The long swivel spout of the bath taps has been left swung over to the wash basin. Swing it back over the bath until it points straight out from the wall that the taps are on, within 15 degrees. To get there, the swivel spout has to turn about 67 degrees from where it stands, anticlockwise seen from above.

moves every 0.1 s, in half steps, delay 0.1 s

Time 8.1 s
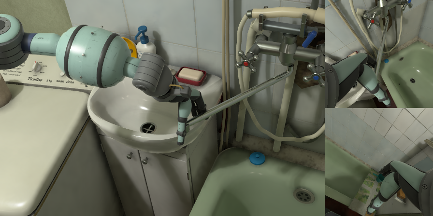C545 R413631270500600499589499455096t515488623i521606624m504606625r487607622e350563211 L496687421506597475451481415096t515512623i521394624m504394625r487393622e397619433

L545498419496488495500
L551498423497490498500
L556500427497490498500
L557500435498490496500e583568424
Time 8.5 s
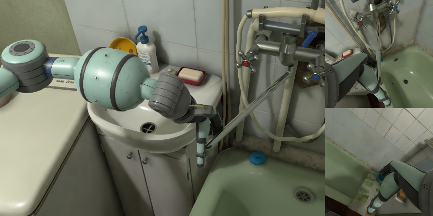C545 R413631270501600499589499455096t515488623i521606624m504606625r487607622e350563211 L507687405511596474458480411096t515512623i521394624m504394625r487393622e407631427

L555500446498490496500i501501501
L548496458498492496500
L539500467498494496500
L529498477500496497500
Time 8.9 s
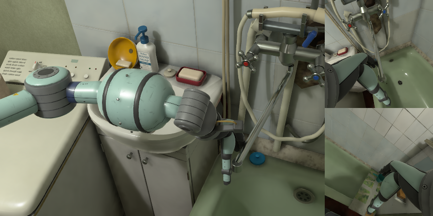C545 R413631269500600499589499455096t515488623i521606624m504606625r487607622e350563211 L518687394514595473464480409096t515512623i521394624m504394625r487393622e420641415

L521500485500496497500
L509498494
hold
L496498502i500500499
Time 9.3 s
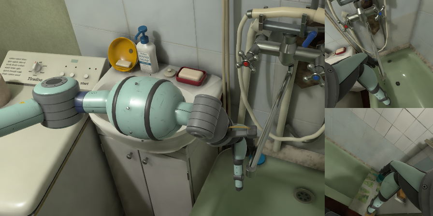C545 R413631269500600499589499455096t515488623i521606624m504606625r487607622e350563211 L523687390516595473466480408096t515512623i521395625m504394625r487393622e424643410

Li500499499
hold
hold
L496500502i500500501
L496500505
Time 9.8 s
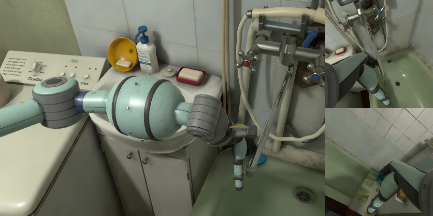C545 R413631269500600499589499455096t515488623i521606624m504606625r487607622e350563211 L523687390516595473465480408096t515512623i521394624m504394625r487393622e425643409

hold
hold
hold
L486482505
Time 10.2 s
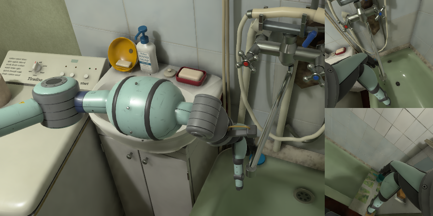C545 R413631270500600499589499455096t515488623i521606624m504606625r487607622e350563211 L523687391516595473465480408096t515512623i521395624m504394625r487393622e424643410

L476462505
L468438499
L462424487
L457416471
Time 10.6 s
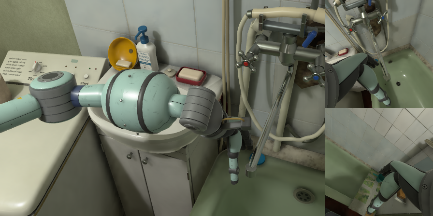C545 R413631270500600499589499455096t515488623i521606624m504606625r487607622e350563211 L520680391516595473465480408096t515512623i521395624m504394625r487393622e423641412

L453420456
L453428446
L454440444
L462456450
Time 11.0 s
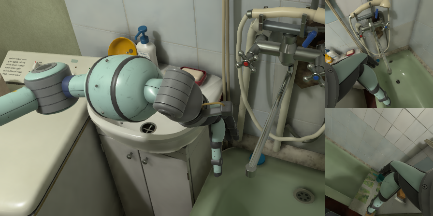C545 R413631269500600499589499455096t515488623i521606624m504606625r487607622e350563211 L511664383517595473466480408096t515512623i521395624m504394625r487393622e422637414

L470472463i500499500
L483486480
hold
hold
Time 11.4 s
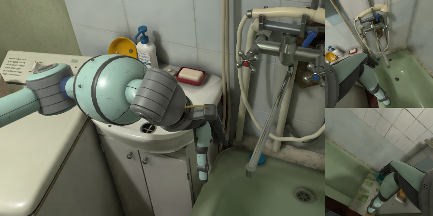C545 R413631269500600499589499455096t515488623i521606624m504606625r487607622e350563211 L505657374517595473466480408096t515512623i521394624m504394625r487393622e424636412

hold
L496498502
hold
hold
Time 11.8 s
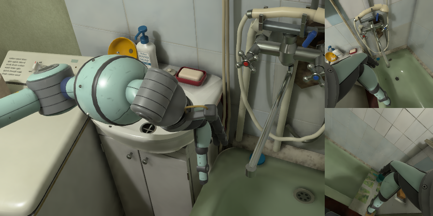C545 R413631270500600499589499455096t515488623i521606624m504606625r487607622e350563211 L505657374517595473466480408096t515512623i521395625m504394625r487393622e424636412

hold
hold
hold
L496500502
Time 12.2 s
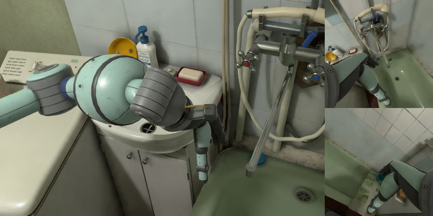C545 R413631270500600499589499455096t515488623i521606624m504606625r487607622e350563211 L505657374517595473466480408096t515512623i521395625m504394625r487393622e424636412

hold
hold
hold
hold
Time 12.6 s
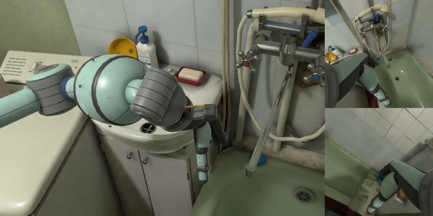C545 R413631269500600499589499455096t515488623i521606624m504606625r487607622e350563211 L505657374517595473466480408096t515512623i521395625m504394625r487393622e424636412

done
